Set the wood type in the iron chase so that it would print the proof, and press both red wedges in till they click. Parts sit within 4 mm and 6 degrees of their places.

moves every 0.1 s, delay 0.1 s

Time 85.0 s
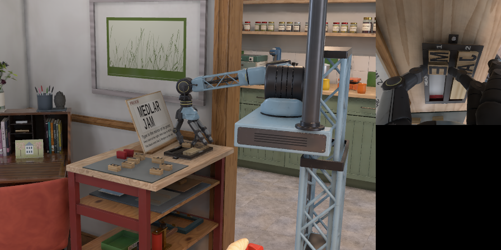C512 R501646823505600497585494448047t500463676i530616664m500533678r470619662e605555789

R503503501502500503500
Ri500499501r500500499
R501501500
hold
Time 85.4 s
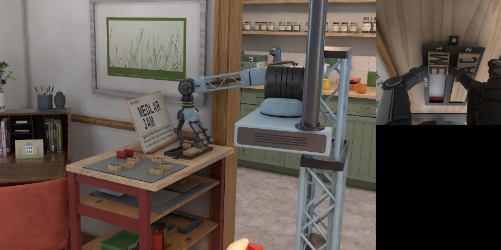C512 R502647824502600499585498448047t500463675i530616664m500533678r470618663e608556788

hold
hold
R500499500t500501500m500498500r500503498
Rt500499500m500499500r500501499
R500498500m500501500
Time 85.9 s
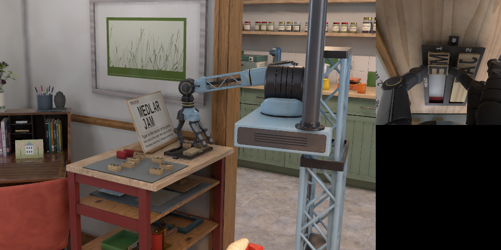C512 R502647824502600499585498448047t500463675i530615665m500533678r470614666e608556788

Rt500499500
R500496499t500499500m500502500
R500493499t500499500r500504497
R498486498500498500500i500504497m500502500r500508494
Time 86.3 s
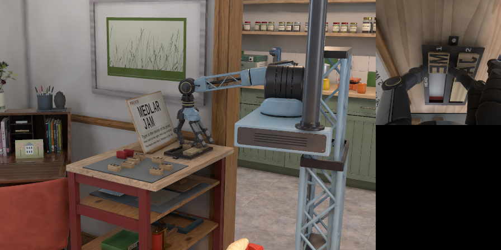C512 R502646824502600499585498448049t500462676i530615665m500535678r470610669e609556788

R493482494501495500500t500501500i500510492m500498500r500514488e497492501
R482485484503487499500t500504500m500495500r500513489e489491502
R471493474505479497500e477491504
R460499464506471496500t500504500m500495500e467492505
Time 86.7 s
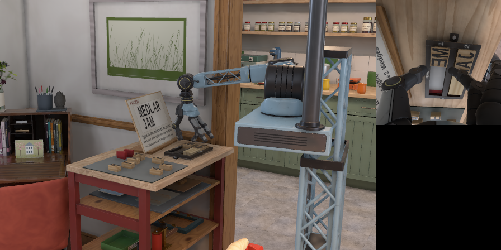C512 R499640821502600501589498455048t500462676i530623658m500534678r470618663e607552788

R454499459508466497500t500504500m500496500e463491504
R452500457508464498500t500504500e464491504
R452499456509464499500t500504500e465491502
R452499457509464501500t500501500i500498502m500497499r500502498e466491501
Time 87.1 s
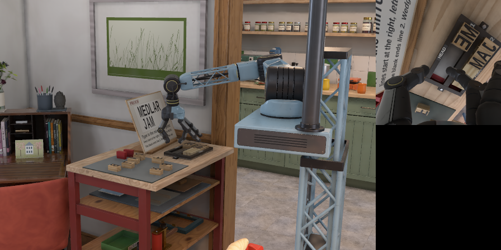C512 R482640806504599513600497498038t500467675i530625657m500528678r470621660e593549790

R453502455508463502500i500500499m500499500r500504497e468497500
R452499456508463503500t500501500i500499500m500499500e472498500
R453500457507464504500i500498501m500498500r500502498e472501499
R458503461507467504500t500499500i500503497m500501500r500502498e478503499
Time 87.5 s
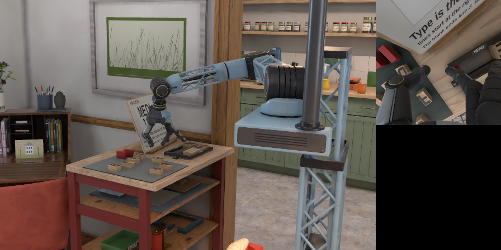C512 R463639788492597524588496547035t500468675i530621660m500527678r470623659e580546790

R464505467505472504500t500501500i500503497
R476505477503481504500i500503497
R487504488501489503500
R496502496i500503497
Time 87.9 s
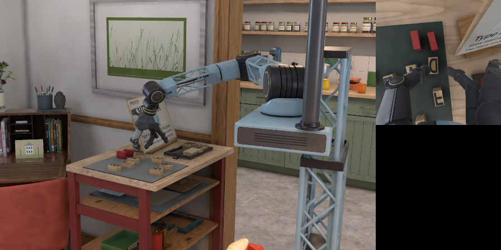C512 R448641774478594525564494577035t500469675i530618663m500527678r470625657e571547789

Ri500505496
hold
hold
Ri500505496
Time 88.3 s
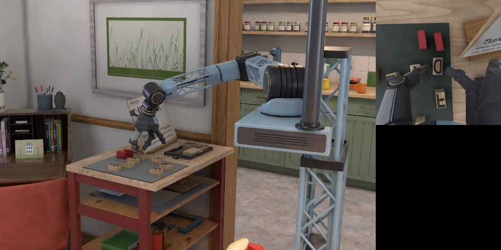C512 R447642773476594525561495579035t500470675i530619662m500528678r470625657e571548789

Ri500504496
R500500501
Ri500504496
hold
hold
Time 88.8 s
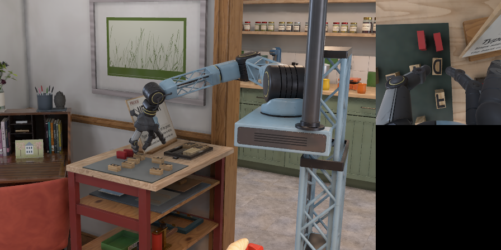C512 R447642773476594524561495579035t500470675i530621660m500528678r470625657e571548789

R499504499
R498508499501499500500
R498511499
R499512499
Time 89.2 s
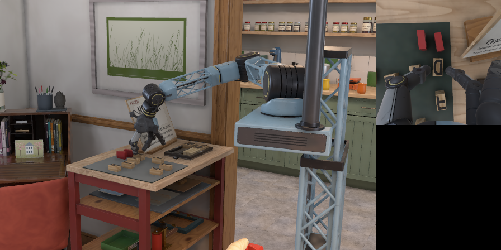C512 R446644773476594525560495579035t500470675i530622660m500528678r470625657e571548789

R500511499
R500510499i500503497m500499500
R500506500t500504500m500496500e500509500
R500504500t500508500e502508501
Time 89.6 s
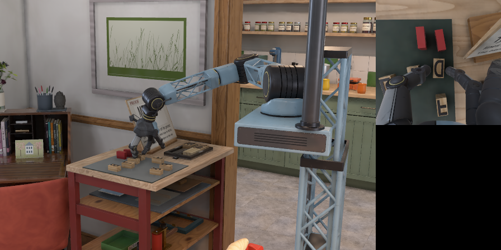C512 R446648773476594525560495580034t500470675i530621660m500527678r470625657e570550789

Rt500506500m500496500e501504500
Rm500496500
Rt500499500m500499500
Rt500501500i500502498m500497499r500496503
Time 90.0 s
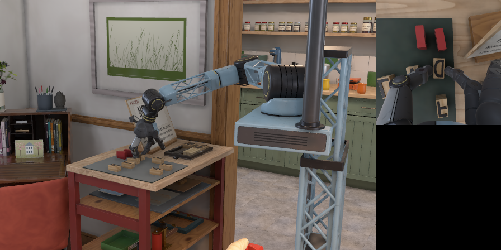C512 R446649773476594525560495580025t500475676i530621661m500524678r470625657e570552789

Ri500501499r500494505
Ri500500499r500494505
Ri500501499r500495504
R500498500
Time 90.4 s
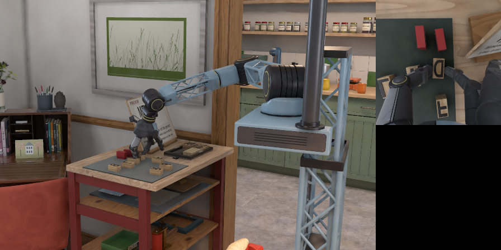C512 R446648773476594525560495580025t500475676i530617663m500523678r470619662e570552789

R500494500i500503498
R502487501t500502499r500498501
R504478503
R513477509499499500500
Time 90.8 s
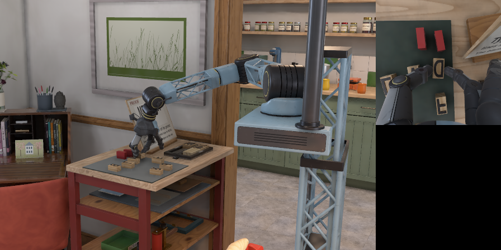C512 R447645773476594525560494579025t500475676i530619662m500524678r470616664e570551789

R525483517e533489502
R538491527500498500500e547494502
R546496534500498500500e554495500
R550499538500497500500e557493497
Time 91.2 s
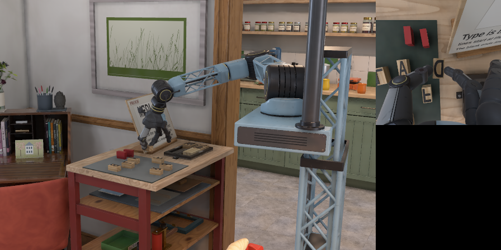C512 R458639781475594524559495581025t500475675i530619662m500524678r470615664e582546790

R552501538e559496495
R553500538500497500500e557494492
R553499538e555495490
R550502537500498499500e549498489
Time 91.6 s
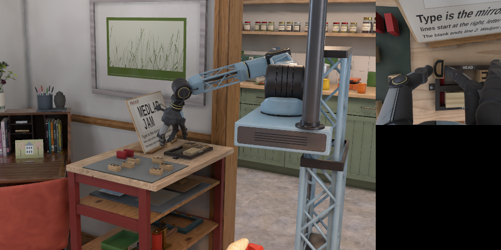C512 R478639797474594523555495583025t500475675i530619662m500524678r470615664e605543788

R544502533499498500500
R535505525
R522504516500499500500
R510502508
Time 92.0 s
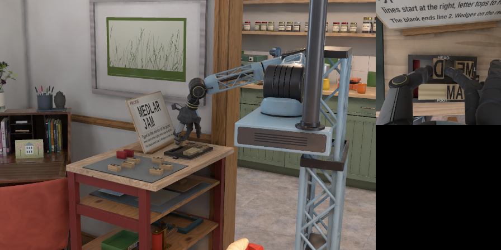C512 R494640809473594522554496584025t500475675i530619662m500524678r470615664e623543784

hold
hold
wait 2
R499500499
R500502499500500499500
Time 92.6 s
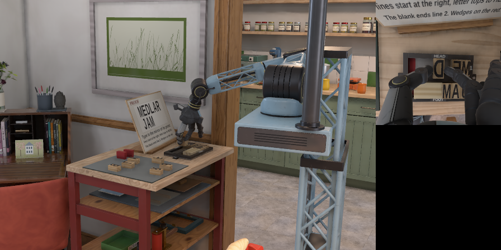C512 R496641811473594522553495584025t500475675i530619662m500524678r470615664e625542783

R500504498499500498500
R500507498498500497500
R500509499498500497500e493505503
R500509499
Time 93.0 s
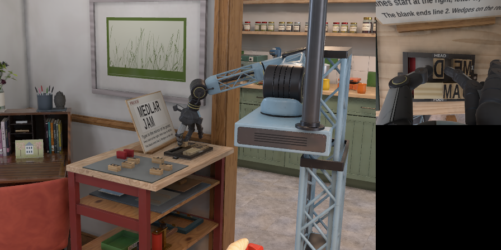C512 R496642810475595521553495585025t500475675i530619662m500524678r470615664e623542784

R500507500
R500505500
hold
R499501500
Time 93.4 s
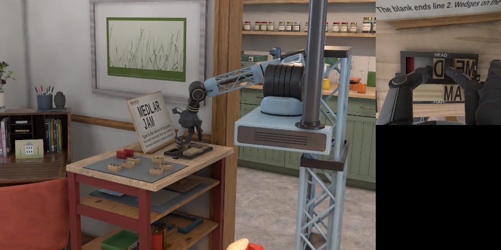C512 R496645810477595520553495585025t500475675i530619662m500524678r470615664e622544785

R499501501
R499502501501500501500
R500503500501500502500
R501503499501500502500
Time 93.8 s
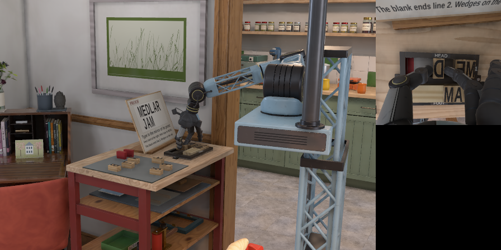C512 R495646810477595520553495585025t500475675i530619662m500524678r470615664e621545785

R502504498501500502500
R501504498501500502500
hold
hold
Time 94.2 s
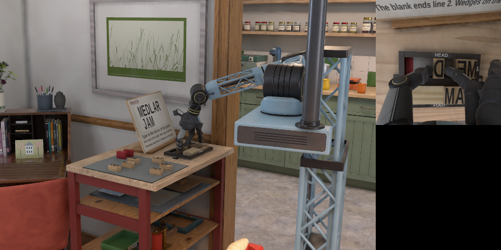C512 R496647810474594522553495584025t500475675i530619662m500524678r470615664e624546784

hold
Rt500501500m500499500
R500499500t500501500m500499500
Rt500499500m500501500
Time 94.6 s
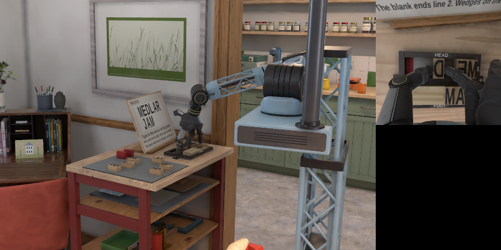C512 R496648810473594522553495585025t500475675i530619662m500524678r470615664e624547784

R500498500t500499500
R500496500t500498500m500501500
R500492499500499500500m500501500
R498486496501497500500i500502499r500503498e502494499
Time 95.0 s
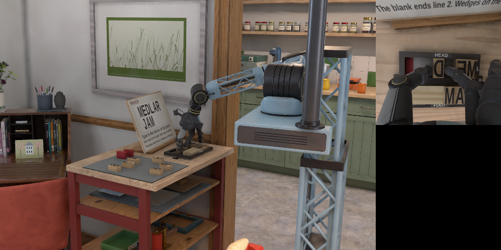C512 R496647810473594522553495584027t500474676i530619662m500525678r470615664e624546784

R496482491501494501500t500498500i500503497m500501500r500506496
R491486478500487501500t500495500i500504497m500504500r500507495
R485493464500478502500t500492500i500504496m500508500r500505496e501498499
R478498451500470502500t500489500i500504496m500510500r500503497e497504501
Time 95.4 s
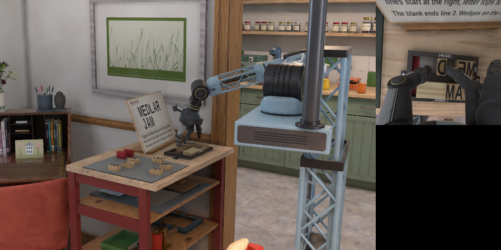C512 R494641806471594520545495589031t500472676i530620661m500527678r470621660e625543784

R474500446500466503500t500490500m500510500r500502498e495508502
R470500446499464504500e487508505
R466501447499464504500m500503500r500501499e478510507
R461499450498464503500e470513509
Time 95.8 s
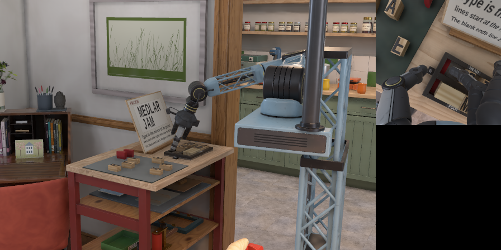C512 R484641785462592505503495600053t500461676i530624657m500538678r470624657e622545784

R457502452498464503500e461521511
R452499456497464503500e453524511
R448499459497464503500e443525510
R444502460497464502500e435528508
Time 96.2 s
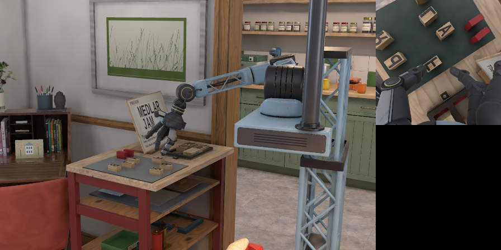C512 R468640765461591484454496589055t500460676i530624657m500538678r470624657e607551788

R442501463497465502500e428526504
R444501467497467502500e425526499
R449502472497472502500e431521495
R465504480498481501500e449516494
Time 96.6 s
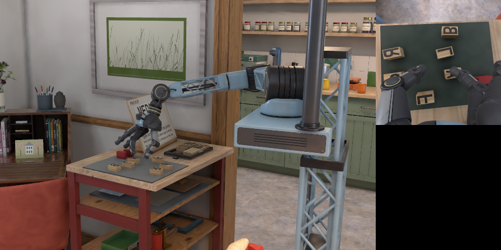C512 R446641749472589463418498557056t500459676i530624657m500538678r470624657e579561790

R480502489500489501500
R494500496
R499500499
hold
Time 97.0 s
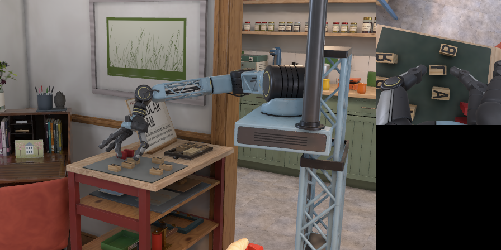C512 R436642743480588457408498540056t500459676i530624657m500538678r470624657e565566788

hold
hold
R500503501500499500500
R501507501500498500500
R501511501
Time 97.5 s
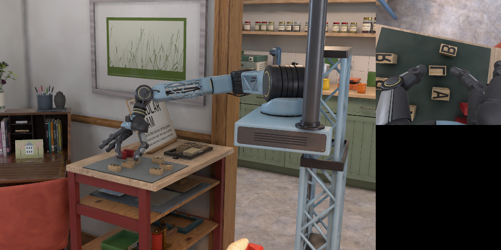C512 R436642743479588457408498540056t500459676i530624657m500538678r470624657e565566788

R501511500
R501510500
R501508500t500502500m500498500
R500506500t500505500m500495500
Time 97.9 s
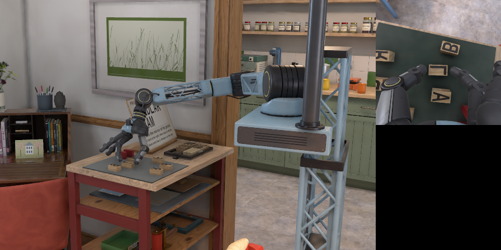C512 R437646744480588457408498538056t500459676i530624657m500538678r470624657e565568787

R499504499m500495500
Rt500505500m500495500
Rt500505500m500495500
Rt500501500i500498502m500497499r500498502
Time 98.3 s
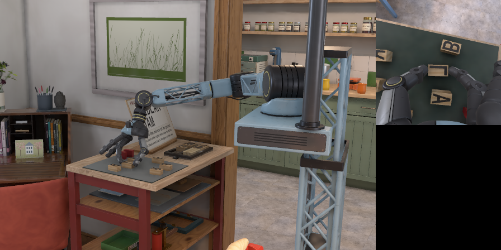C512 R437648744480588457408498539047t500464676i530624657m500534679r470624657e564569787

Ri500495504m500497499r500497503
Ri500494505r500496504
Ri500494505r500494505
hold
R500497500t500502499i500497502r500496503
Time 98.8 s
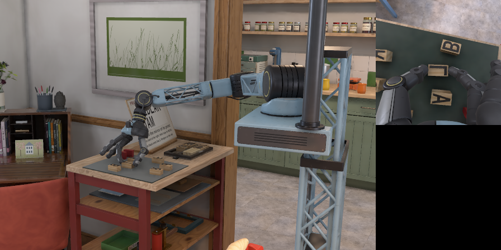C512 R437648744480588457408498539047t500463676i530619662m500534678r470620661e564569787

R501493500
R502486501500501500500
R504478501500504500500
R510476505499512500500
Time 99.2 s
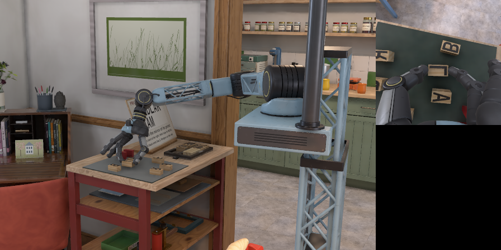C512 R437646744480588457408498539047t500463676i530615664m500534678r470617663e565568787

R520483510499523500500
R528492513500531500500
R530497514500533500500
R528499512500532500500e545480502
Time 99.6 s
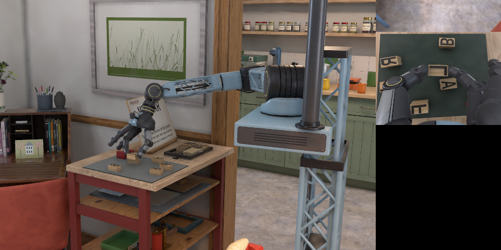C512 R443639747469588464422498563047t500463676i530616664m500534678r470617664e578560790

R526500513499531500500e539482499
R525500513499530500500e536486498
R524499513500529500500e533495498
R523500513500529500500
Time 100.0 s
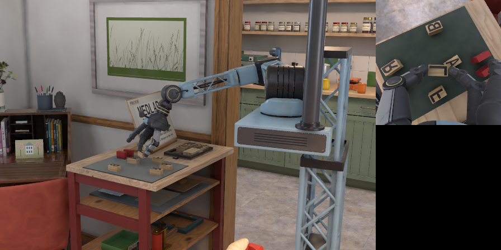C512 R454639753456588480456498590047t500463676i530616664m500534678r470616664e595552790

R522500514500530500500
R522501514500530500500e520503497
R521500514500531500500e516510497
R521500515500533499500
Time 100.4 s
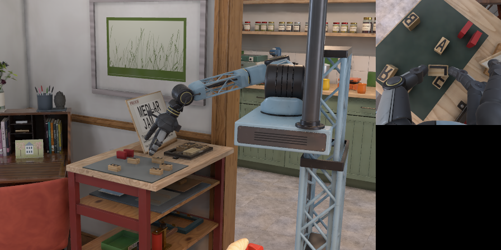C512 R463639759452588499496498600047t500463676i530616664m500534678r470616664e605552789

R520499517500535499500
R520499520500538499500e500519499
R521501523501540499500e496525500
R521501525501542499500e488521501
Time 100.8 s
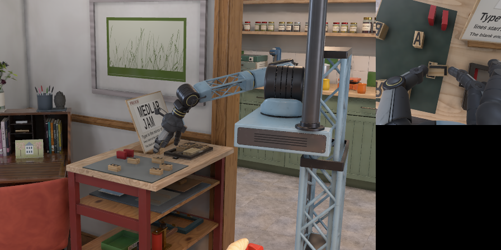C512 R471638767457588521542499591047t500463676i530616664m500534678r470616664e609557788

R519501527501543499500e480514502
R516500528500544499500e475513503
R515501530500544499500e472513503
R514501531501544499500e471512503
